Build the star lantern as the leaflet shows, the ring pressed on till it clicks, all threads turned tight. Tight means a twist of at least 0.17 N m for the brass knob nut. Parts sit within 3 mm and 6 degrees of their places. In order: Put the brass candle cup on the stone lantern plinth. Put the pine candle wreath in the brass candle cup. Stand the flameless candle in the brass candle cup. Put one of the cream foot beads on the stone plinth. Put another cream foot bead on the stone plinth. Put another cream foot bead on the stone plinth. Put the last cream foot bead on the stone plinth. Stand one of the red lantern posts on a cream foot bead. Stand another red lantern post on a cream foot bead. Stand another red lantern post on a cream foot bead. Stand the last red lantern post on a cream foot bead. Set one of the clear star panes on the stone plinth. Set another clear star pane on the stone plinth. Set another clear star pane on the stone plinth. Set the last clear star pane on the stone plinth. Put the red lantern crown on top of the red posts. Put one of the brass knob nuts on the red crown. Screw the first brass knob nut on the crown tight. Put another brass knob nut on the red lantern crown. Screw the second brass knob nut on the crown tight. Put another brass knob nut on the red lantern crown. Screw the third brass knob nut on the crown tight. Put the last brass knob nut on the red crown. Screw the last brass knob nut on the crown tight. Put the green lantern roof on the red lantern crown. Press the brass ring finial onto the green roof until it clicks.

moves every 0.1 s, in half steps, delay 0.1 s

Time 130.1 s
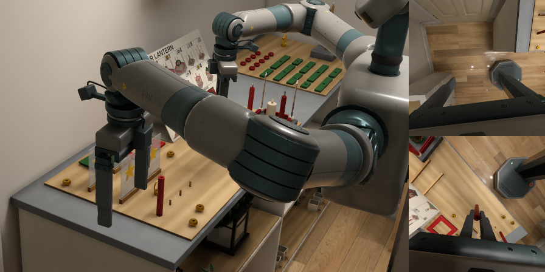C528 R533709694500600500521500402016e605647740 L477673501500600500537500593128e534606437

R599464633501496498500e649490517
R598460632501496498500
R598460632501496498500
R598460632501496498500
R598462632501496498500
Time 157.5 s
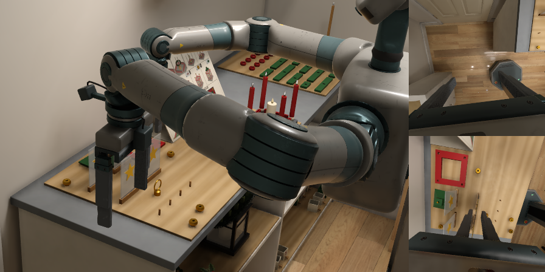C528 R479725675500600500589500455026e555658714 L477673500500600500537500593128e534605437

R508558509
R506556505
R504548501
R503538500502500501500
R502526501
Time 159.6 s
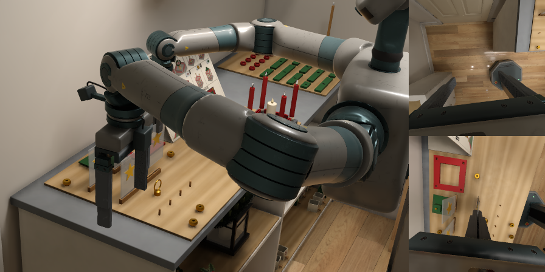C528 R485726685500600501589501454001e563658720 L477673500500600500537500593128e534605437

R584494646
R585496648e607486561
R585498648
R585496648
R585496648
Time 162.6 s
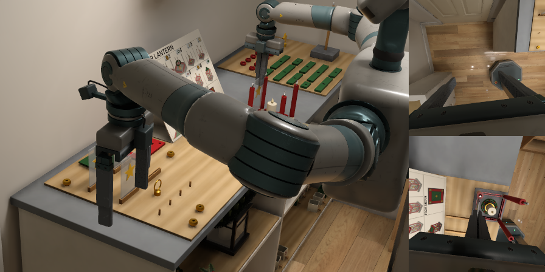C528 R565727786500600500589500455001e638652741 L477673501500600500537500593128e534605437

hold
R499496494
hold
hold
hold
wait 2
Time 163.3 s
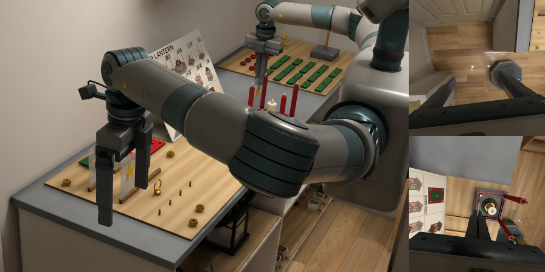C528 R565727785500600500589500455001e638652741 L477673501500600500537500593128e534605437

hold
hold
R504498498
R504500498
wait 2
R501502498
R501506498
R501510498
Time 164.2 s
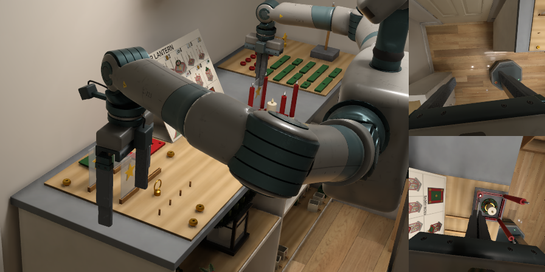C528 R565728785500600500589500455001e638652741 L477673501500600500537500593128e534605437

R501510498
R501512498
R501514498
R501516498
R501514498
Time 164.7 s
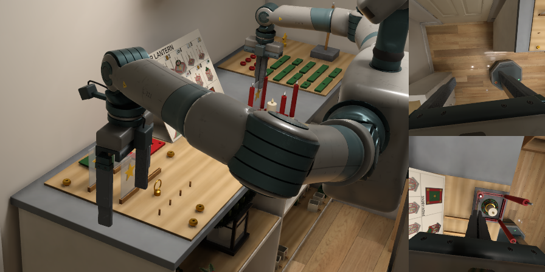C528 R565731785500600500589500455001e638653741 L477673501500600500537500593128e534605437

R501510498
hold
hold
hold
R501498498500502500511
hold
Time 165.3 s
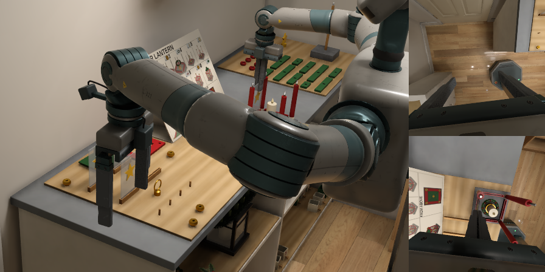C528 R565732785500600500589500455001e637653741 L477673501500600500537500593128e534605437

hold
hold
R502480497
R502450497
R496410492
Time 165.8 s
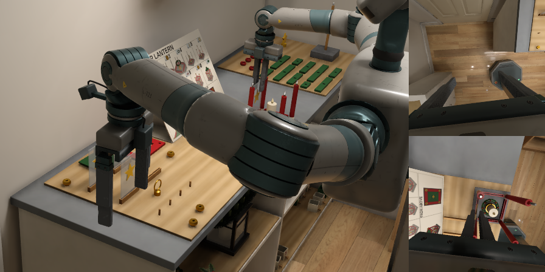C528 R565731785500600500589500454012e638653741 L477673501500600500537500593128e534605437

R484376482
R458378460
R424408431
R396452406500500500512e432492506
R381488392e418496505
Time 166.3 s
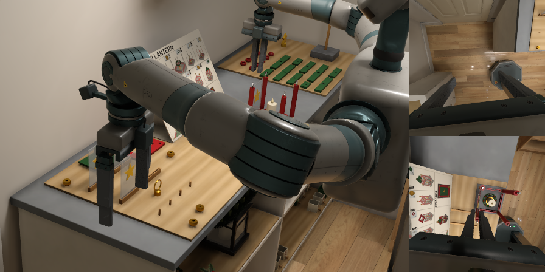C528 R557711778500600500589500454012e633649741 L477673501500600500537500593128e534605437

R375506387
R374514385
R374514385
R374516385
R374516385
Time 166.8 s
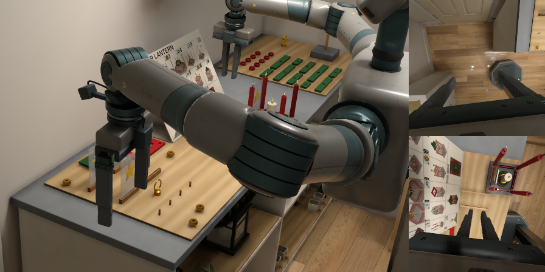C528 R531712755500600501589500454024e613650741 L477673501500600500537500593128e534605437

R374516385
R376516386
R376516386
R376516386e367504452
R375514387e365506443
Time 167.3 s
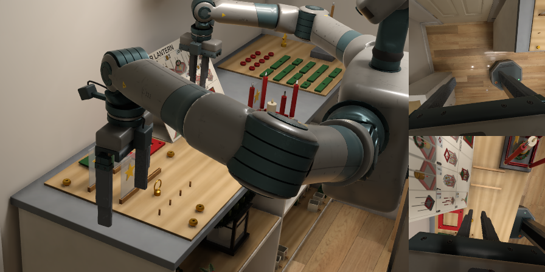C528 R505716732500600500589500454024e587653734 L477673501500600500537500593128e534605437

R375514387e366506434
R376514386
R376516386
R375516387
R376516389
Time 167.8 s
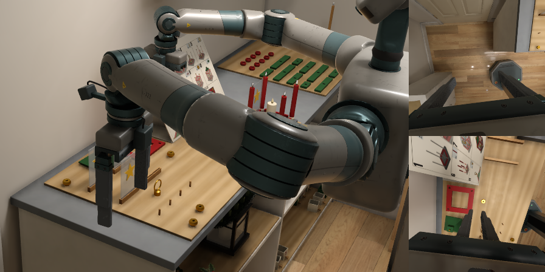C528 R478719708500600500589500454024e560654719 L477673501500600500537500593128e534605437

R381514392
R398512406
R421508429
R452504455
hold
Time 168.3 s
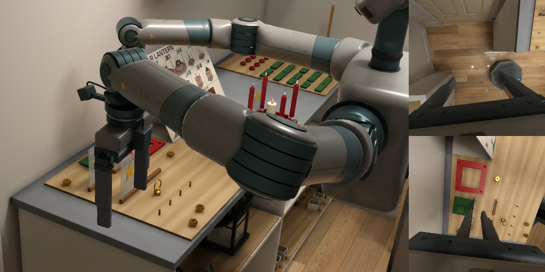C528 R456723689501600500589500454024e540655698 L477673500500600500537500593128e534605436

hold
R502498501
hold
hold
hold
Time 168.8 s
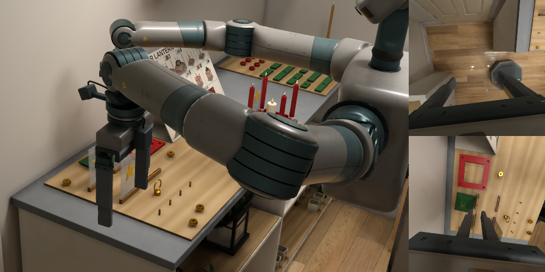C528 R454723687500600500589500454024e539655697 L477673501500600500537500593128e534605436

hold
hold
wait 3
R505500504
hold
hold
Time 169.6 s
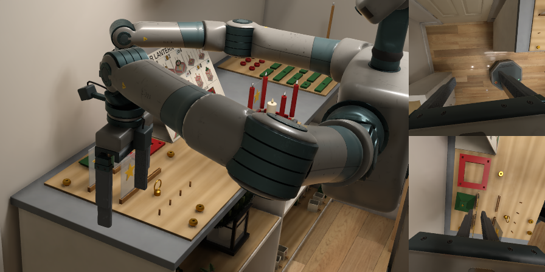C528 R454723687500600500589500454024e539655697 L477673500500600500537500593128e534605436

R503498502
hold
hold
R506522502
R508548503
R508570503
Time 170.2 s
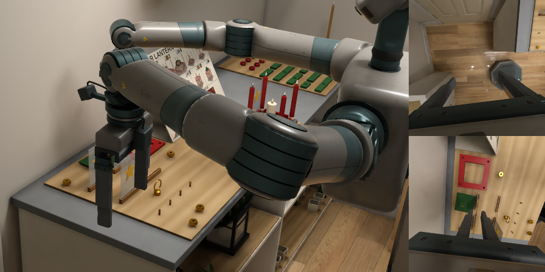C528 R454724687500600500589500454024e540657698 L477673500500600500537500593128e534605436

R506572502
R503558500
R504542501
R503522500500500500500
hold
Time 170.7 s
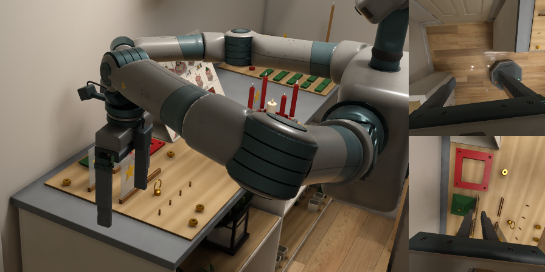C528 R455737688500600500589500454024e540663696 L477673500500600500537500593128e534605436

hold
hold
R504498501500500500475
hold
hold
